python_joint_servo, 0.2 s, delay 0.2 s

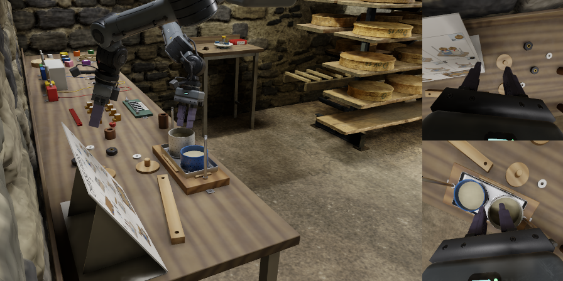R joints 46 10 -99 98 -52 -55 -73, 275 91 165, 22 24 -94, 75 -67 0, 29. L joints 66 37 -90 85 -58 -30 -55, 566 200 244, 32 -2 -95, -7 -100 0, 50. Torso joints 732. Base. Camera 458 1302 653, -20 -89 -41, -98 22 1
right.servo_j([0.797, 0.177, -1.734, 1.704, -0.901, -0.954, -1.267])
right.gripper.move(0.029)
left.servo_j([1.152, 0.647, -1.564, 1.485, -1.005, -0.516, -0.964])
left.gripper.move(0.050)
torso.move(0.732)
base.move(0.000, 0.000, 0.000)

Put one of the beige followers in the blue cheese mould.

right.servo_j([0.946, 0.179, -1.767, 1.509, -0.782, -0.608, -1.648])
right.gripper.move(0.045)
left.servo_j([1.153, 0.647, -1.564, 1.485, -1.006, -0.516, -0.964])
